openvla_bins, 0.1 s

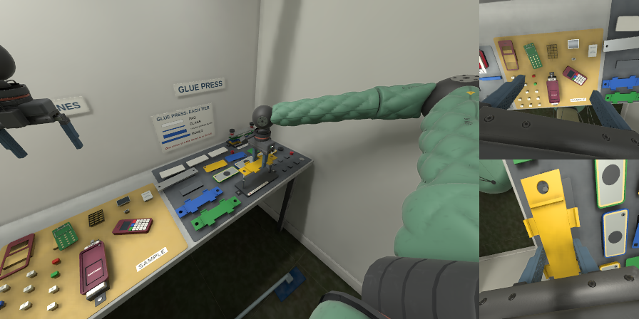R 89 10 719, -1 81 58, -64 -45 62, 46. L -511 -31 431, 0 81 58, 92 -22 31, 110. Base. Camera 551, 0 -81 -59

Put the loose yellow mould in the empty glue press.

128 132 131 128 128 128 88 128 128 128 128 128 128 255 128 128 128
